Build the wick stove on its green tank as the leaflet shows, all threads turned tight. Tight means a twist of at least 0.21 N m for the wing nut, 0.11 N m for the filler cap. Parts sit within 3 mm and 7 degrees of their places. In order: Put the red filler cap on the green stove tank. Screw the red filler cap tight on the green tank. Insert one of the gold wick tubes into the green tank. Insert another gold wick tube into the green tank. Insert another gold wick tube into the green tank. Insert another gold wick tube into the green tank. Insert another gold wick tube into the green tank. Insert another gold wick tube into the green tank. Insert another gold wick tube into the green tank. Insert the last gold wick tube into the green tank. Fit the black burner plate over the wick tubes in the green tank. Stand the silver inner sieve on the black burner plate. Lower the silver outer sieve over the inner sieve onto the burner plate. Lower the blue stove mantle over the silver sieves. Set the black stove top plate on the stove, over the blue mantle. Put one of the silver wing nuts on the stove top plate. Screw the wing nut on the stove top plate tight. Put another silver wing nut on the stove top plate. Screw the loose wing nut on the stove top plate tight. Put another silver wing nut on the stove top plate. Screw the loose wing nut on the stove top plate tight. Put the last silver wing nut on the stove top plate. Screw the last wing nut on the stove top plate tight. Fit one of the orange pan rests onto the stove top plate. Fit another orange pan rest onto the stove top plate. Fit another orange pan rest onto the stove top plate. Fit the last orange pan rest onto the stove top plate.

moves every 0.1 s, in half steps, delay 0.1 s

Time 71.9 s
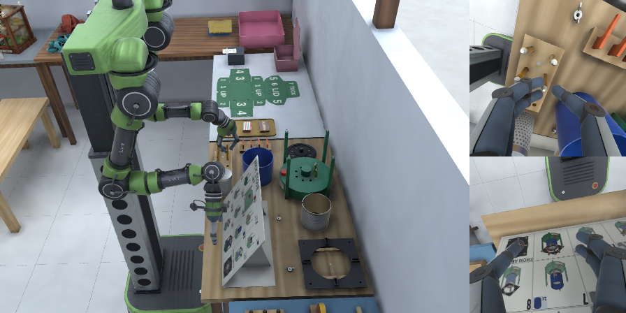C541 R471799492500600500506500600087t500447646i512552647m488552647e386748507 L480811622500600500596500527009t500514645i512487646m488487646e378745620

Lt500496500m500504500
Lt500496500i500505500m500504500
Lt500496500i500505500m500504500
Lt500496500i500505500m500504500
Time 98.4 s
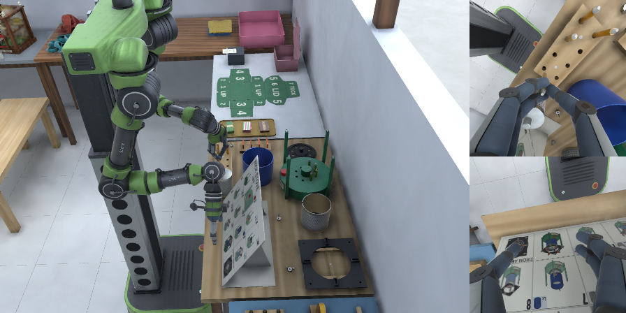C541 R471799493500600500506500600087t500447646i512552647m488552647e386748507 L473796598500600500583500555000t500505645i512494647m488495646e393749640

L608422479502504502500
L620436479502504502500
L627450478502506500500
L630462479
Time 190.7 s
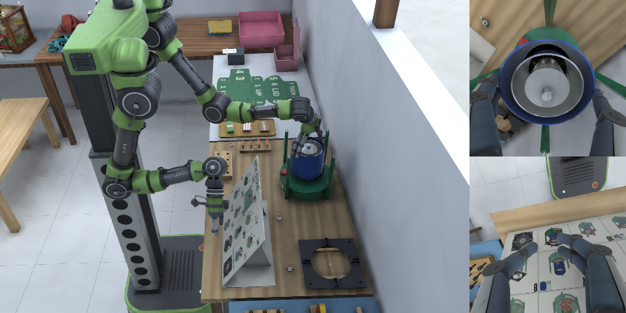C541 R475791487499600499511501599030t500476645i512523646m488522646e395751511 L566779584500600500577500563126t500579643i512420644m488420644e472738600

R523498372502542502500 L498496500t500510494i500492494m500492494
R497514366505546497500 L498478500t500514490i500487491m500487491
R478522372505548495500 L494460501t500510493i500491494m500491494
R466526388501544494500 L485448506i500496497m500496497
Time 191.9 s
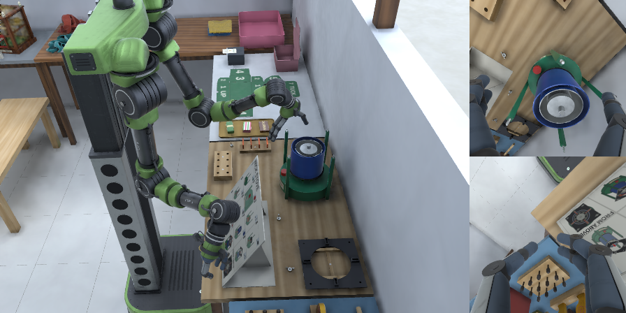C541 R472796447500600500559500581030t500476645i512523646m488522646e416755514 L544766596502600500586498551126t500591635i512410636m488410636e454749609

L396524564500530502500
L405536553499528504500
L419542541499524504500
L441540528500518502500
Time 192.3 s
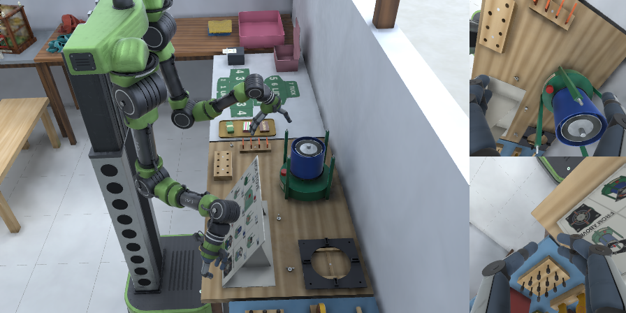C541 R472796448500600500559500581030t500476645i512523646m488522646e416755514 L526770607501600500593499536126t500591635i512410636m488410636e434754616

L459532516500512502500
L476518509
hold
hold
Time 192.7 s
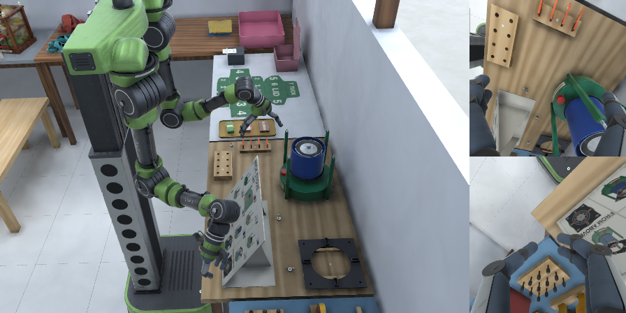C541 R472796448500600500559500581030t500476645i512523646m488522646e416755514 L518776611500600500596500527126t500591635i512410636m488410636e423755618

hold
hold
R498488502e500490500 L498490500e500490500
R498472500e500474500 L498474500e500474500
R498454500e500458500 L498454500e502458500
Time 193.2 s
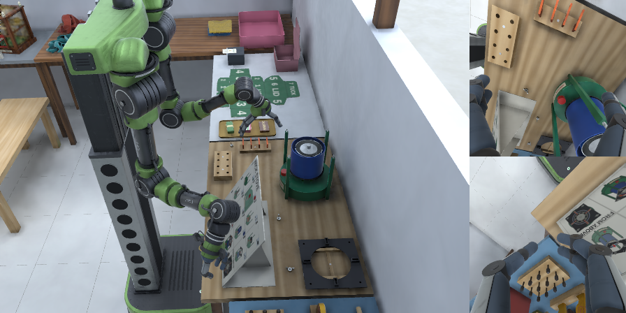C541 R472796448500600500559500581030t500476645i512523646m488522646e416755514 L518776611500600500596500527126t500591635i512410636m488410636e423755618

R498440500e500450498 L498440502e504450499
R498438502e500448500 L498438502e504448499
R498440502e500448500 L498440502e504448499
R498446502e500448500 L498446500e502448500
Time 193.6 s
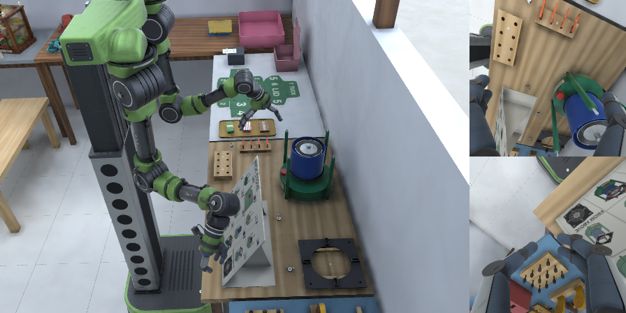C541 R472787447500600500559500581030t500476645i512523646m488522646e416747514 L518767611500600500596500527126t500591635i512410636m488410636e423747618

R498452500e500448500 L498452500e498448500
R498464500e498452502 L498466500e494452501
L498482502
R498494502
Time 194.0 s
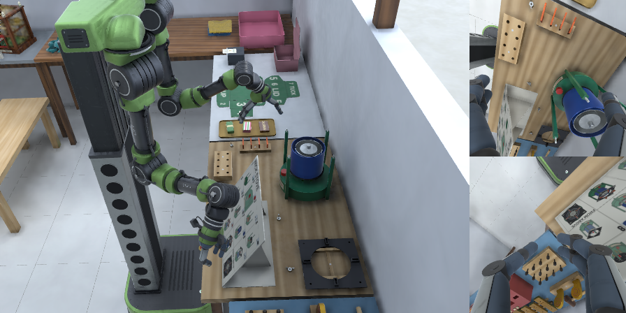C541 R472778447500600500559500581030t500476645i512523646m488522646e416736514 L518758611500600500596500527126t500591635i512410636m488410636e423737618

hold
hold
hold
hold
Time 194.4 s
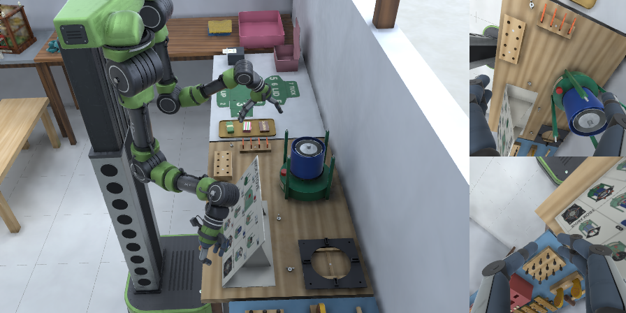C541 R472778448500600500559500581030t500476645i512523646m488522646e416736514 L518758611500600500596500527126t500591635i512410636m488410636e423737618

B502499500
B508495500
B519488500
B531481500
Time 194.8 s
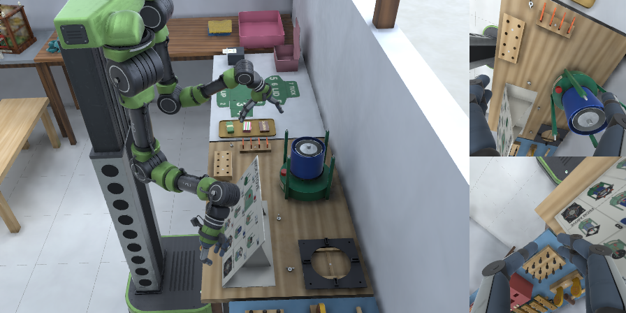C541 R475777446500600500559500581030t500476645i512523646m488522646e419736512 L520757610500600499596500527126t500591635i512410636m488410636e427737616

B540475499
B547471499
B552468499
B554467500
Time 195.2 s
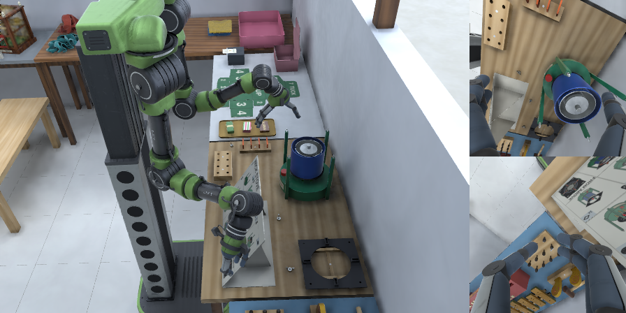C541 R496777433500600500559500581030t500476645i512523646m488522646e439736500 L542758597500600500596500527126t500591635i512410636m488410636e447737604

B552468500
B549470500
B543473499
B536478499
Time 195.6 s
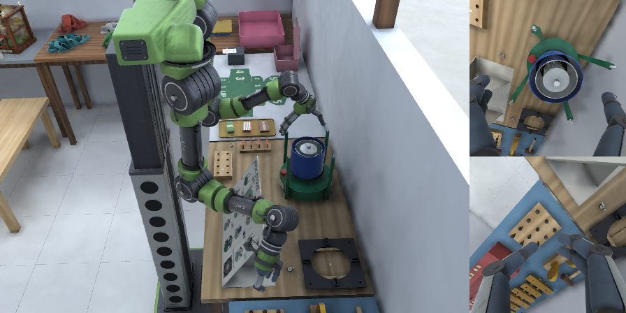C541 R518778420500600500559500581030t500476645i512523646m488522646e461736488 L564758584500600500596500527126t500591635i512410636m488410636e468737592

B526484500
B515491500
hold
hold
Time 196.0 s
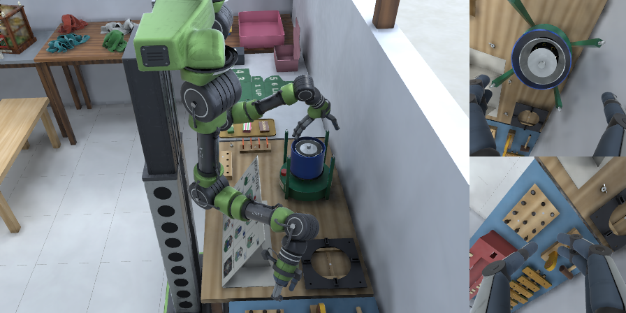C541 R526778416500600500559500581030t500476645i512523646m488522646e468736483 L572758579500600500596500527126t500591635i512410636m488410636e476737587

hold
hold
hold
hold
